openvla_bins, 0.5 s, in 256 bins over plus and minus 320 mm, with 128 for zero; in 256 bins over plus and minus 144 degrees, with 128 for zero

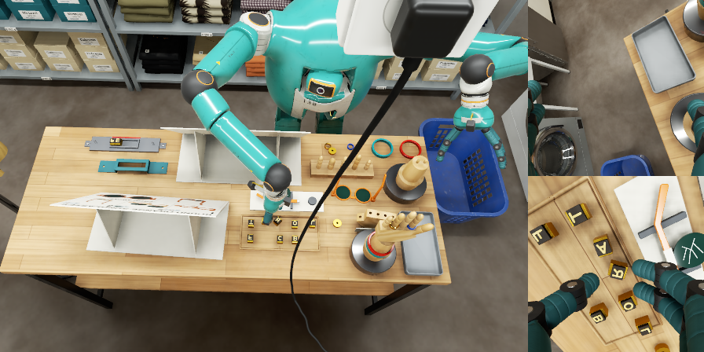R 28 107 1180, -2 44 90, 42 -81 41, 30, tips 0 -24 145, 12 22 146, -12 23 147. L 546 -45 1034, 15 90 41, -83 -11 55, 126, tips 0 75 145, 12 -74 147, -12 -74 147. Base. Camera 2066, 1 -45 -89

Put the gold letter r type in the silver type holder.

131 133 136 128 128 128 60 128 128 128 128 128 128 128 128 128 128 128 128 128 128 128 255 128 128 128 128 128 128 128 128 128 128 128 128
